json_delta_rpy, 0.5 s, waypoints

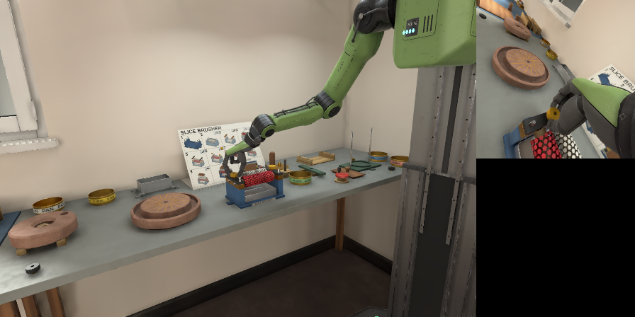R 429 -473 124, 4 -11 -99, 70 -71 10, 23, tips 15 30 124, 24 68 125, 6 67 125, -10 40 62. Base. Camera 829 452 438, -40 -88 -25, -90 42 -5

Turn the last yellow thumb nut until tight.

{"arm": {"position": {"x": 2.0, "y": -1.6, "z": 1.1}, "rotation": {"roll": 10.9, "pitch": 6.6, "yaw": -61.0}, "grip": 0.08, "thumb": {"thumb_x": 0.6, "thumb_y": 11.9, "thumb_z": -3.5}, "index": {"index_x": -1.4, "index_y": -5.7, "index_z": -1.2}, "middle": {"middle_x": -0.2, "middle_y": -5.6, "middle_z": -2.0}, "ring": {"ring_x": 0.0, "ring_y": 1.3, "ring_z": -5.1}}}
